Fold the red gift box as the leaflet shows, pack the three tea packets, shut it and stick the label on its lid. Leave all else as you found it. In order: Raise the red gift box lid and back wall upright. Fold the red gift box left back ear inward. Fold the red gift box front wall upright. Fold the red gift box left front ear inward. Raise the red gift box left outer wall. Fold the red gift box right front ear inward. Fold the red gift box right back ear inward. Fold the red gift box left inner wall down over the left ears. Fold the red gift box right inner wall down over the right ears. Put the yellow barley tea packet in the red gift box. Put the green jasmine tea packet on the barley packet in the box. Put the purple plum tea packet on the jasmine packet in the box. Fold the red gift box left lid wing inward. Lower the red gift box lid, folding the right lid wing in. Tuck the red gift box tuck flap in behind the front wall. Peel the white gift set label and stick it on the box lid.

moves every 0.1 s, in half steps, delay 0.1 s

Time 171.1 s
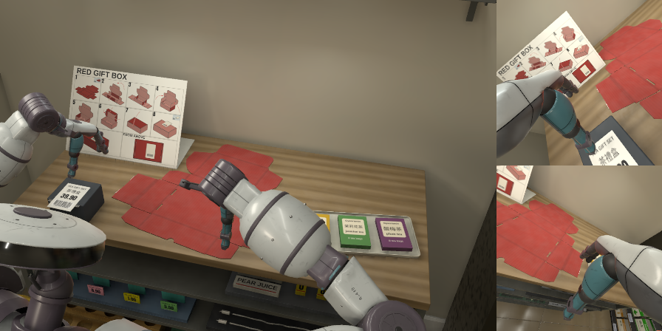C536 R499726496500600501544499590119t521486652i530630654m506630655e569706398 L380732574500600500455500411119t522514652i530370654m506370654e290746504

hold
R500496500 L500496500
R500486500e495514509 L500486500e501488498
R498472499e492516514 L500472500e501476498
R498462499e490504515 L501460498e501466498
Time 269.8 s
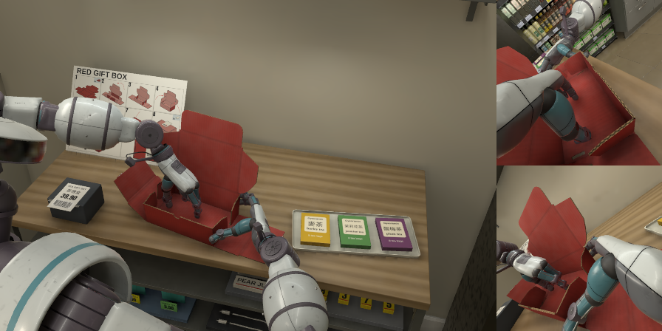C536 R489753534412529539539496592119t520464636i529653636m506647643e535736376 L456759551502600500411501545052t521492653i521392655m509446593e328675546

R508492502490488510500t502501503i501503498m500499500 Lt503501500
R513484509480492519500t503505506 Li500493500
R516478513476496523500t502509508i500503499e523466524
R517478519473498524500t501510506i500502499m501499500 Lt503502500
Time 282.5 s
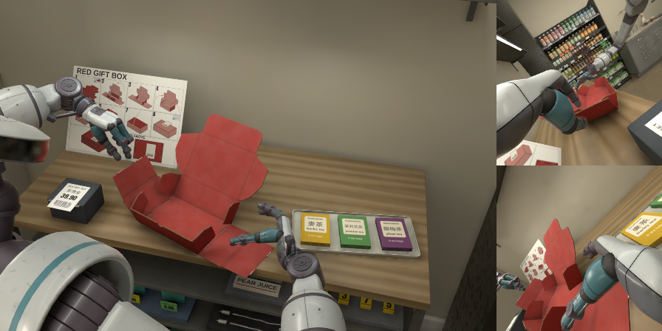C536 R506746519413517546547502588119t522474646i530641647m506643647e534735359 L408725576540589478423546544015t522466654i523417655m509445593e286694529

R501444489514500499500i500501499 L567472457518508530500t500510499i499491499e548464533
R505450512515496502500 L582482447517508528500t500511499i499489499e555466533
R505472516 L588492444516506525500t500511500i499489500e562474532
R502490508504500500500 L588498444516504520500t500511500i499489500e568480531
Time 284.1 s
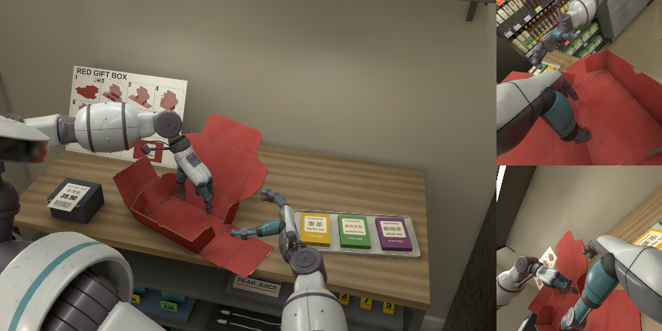C536 R507735518413514548547493588119t522473644i530643645m506643647e532736355 L466755552499600499418500557053t521492653i521392655m509445593e339695544

L517516523501496498500
L516504525501492498500
L515502527503490499500
L517502528502490501500
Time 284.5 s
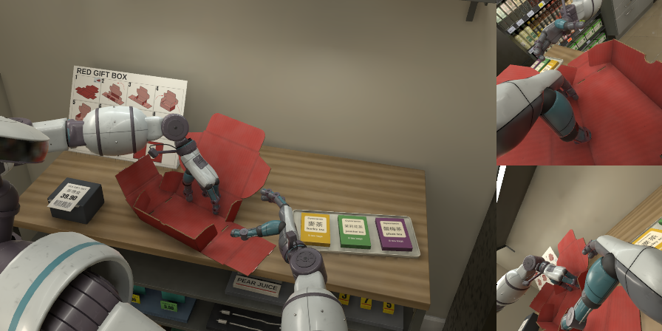C536 R506734518413514548547493588119t522473644i530643645m506643647e532736355 L470758556500600499417500555053t521492653i522392655m509445593e344697544

L516502525500492500500
L510500519500492500500
L484494496
L460490473e448490503
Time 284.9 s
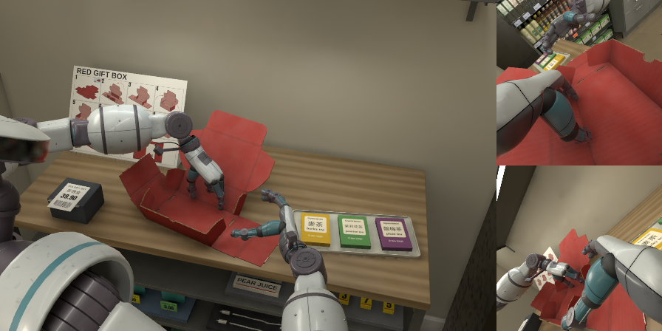C536 R507735518413514548548493588119t522473644i530643645m506643647e532736355 L473758562499600499413500549053t521492653i521392655m509445593e347697544

L445492463501500498500e434492500
L444496465e433496497
L449502472
L458514477
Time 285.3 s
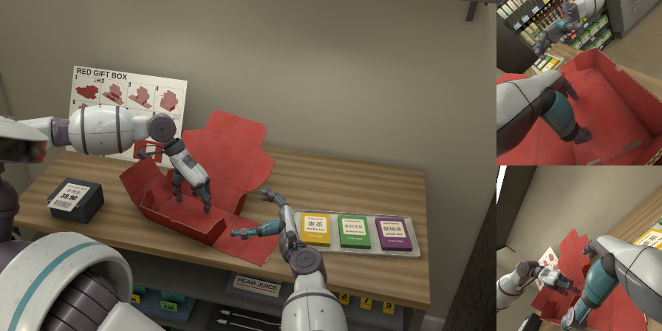C536 R506734518413514548548492588119t522473644i530643645m506643647e532736355 L463756555500600501413500549053t521492653i521392655m509445593e334695544

L475520488
L487526495
L496522498
L498524499
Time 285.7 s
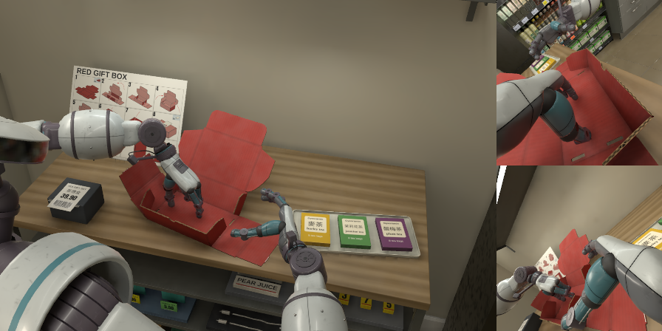C536 R506734518413514548548493588119t522473644i530643645m506643647e533736355 L457759552502600500413501549054t521492653i520390654m509445593e327697543

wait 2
Li502502500
hold
R502502505
Li502503501
